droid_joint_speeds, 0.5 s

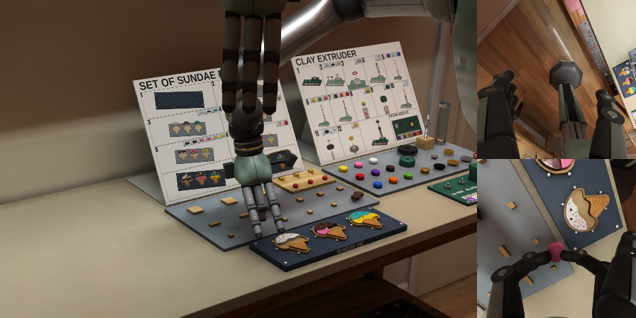R joints 74 60 -106 90 -67 -1 14, 430 -397 53, -17 5 -98, -25 96 9, 12, tips 0 -17 129, 23 99 132, 0 13 131, -23 99 132. L joints 153 32 -127 114 -72 47 -107, 448 185 507, 0 0 -100, 0 -100 0, 126, tips 0 76 145, 23 -74 147, 0 -74 147, -23 -74 147. Torso joints 811. Base. Camera 434 1120 765, 3 -93 -36, -100 -4 4

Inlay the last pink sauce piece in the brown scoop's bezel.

[-0.33, 0.53, 0.22, 0.56, 0.33, -0.31, 1.66, 0.93, 0.000, 0.000, 0.000, 0.000, 0.000, 0.000, 0.000, 0.000, 0.000, 0.000, 0.000, 0.000, 0.00, 0.00, 0.00, 0.00, 0.00, 0.00, 0.00, 0.00, 0.000, 0.000, 0.000, 0.000, 0.000, 0.000, 0.000, 0.000, 0.000, 0.000, 0.000, 0.000, 0.000, 0.000, 0.000, 0.000]
